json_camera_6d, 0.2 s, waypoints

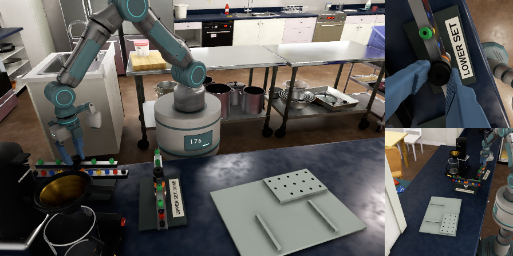R -419 104 951, 2 85 52, 56 -44 70, 33. Base. Camera 720, -1 -86 -52
{"arm": {"position": [-0.419, 0.104, 0.951], "rotation": [-0.829, -0.278, 0.485, 0.559, -0.440, 0.702], "gripper": 0.033}, "base": [0.000, 0.000, 0.000]}

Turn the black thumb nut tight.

{"arm": {"position": [-0.415, 0.105, 0.948], "rotation": [-0.644, -0.390, 0.658, 0.765, -0.346, 0.543], "gripper": 0.000}, "base": [0.000, 0.000, 0.000]}
